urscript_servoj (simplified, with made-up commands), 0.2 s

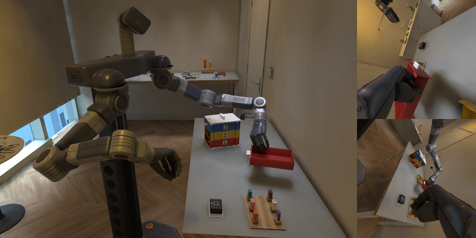R joints 101 61 -77 109 110 -86 -93, 359 -309 1092, 42 14 -90, -4 99 13, 0, tips 15 42 124, 21 51 126, 5 50 125, -12 51 122, -28 53 109. L joints 36 62 -62 46 99 -79 -116, 614 199 979, 37 -19 -91, 27 96 -9, 0, tips 16 -43 123, 21 -55 126, 2 -51 124, -12 -48 121, -28 -51 109. Torso joints 689. Base. Camera 673 -930 1570, -38 85 -36, 92 39 -4
right: servoj([1.7699, 1.0720, -1.3422, 1.8979, 1.9286, -1.5059, -1.6266])
right: rq_move(255)
right: set_thumb([0.015, 0.042, 0.124])
right: set_index([0.021, 0.051, 0.126])
right: set_middle([0.005, 0.050, 0.125])
right: set_ring([-0.012, 0.051, 0.122])
right: set_little([-0.028, 0.053, 0.109])
left: servoj([0.6365, 1.0850, -1.0890, 0.7957, 1.7342, -1.3780, -2.0259])
left: rq_move(255)
left: set_thumb([0.016, -0.043, 0.123])
left: set_index([0.021, -0.055, 0.126])
left: set_middle([0.002, -0.051, 0.124])
left: set_ring([-0.012, -0.048, 0.121])
left: set_little([-0.028, -0.051, 0.109])
set_torso([0.689])
set_base([0.000, 0.000, 0.0000])

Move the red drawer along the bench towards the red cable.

right: servoj([1.7713, 1.0721, -1.3422, 1.8973, 1.9287, -1.5070, -1.6281])
right: set_thumb([0.016, 0.044, 0.123])
right: set_index([0.021, 0.048, 0.125])
right: set_middle([0.005, 0.049, 0.125])
right: set_little([-0.028, 0.054, 0.109])
left: servoj([0.6395, 1.0834, -1.0886, 0.8020, 1.7344, -1.3775, -2.0238])
left: set_thumb([0.020, -0.087, 0.091])
left: set_index([0.019, -0.020, 0.105])
left: set_middle([0.006, -0.038, 0.116])
left: set_ring([-0.011, -0.042, 0.118])
set_base([-0.003, 0.041, 0.0167])
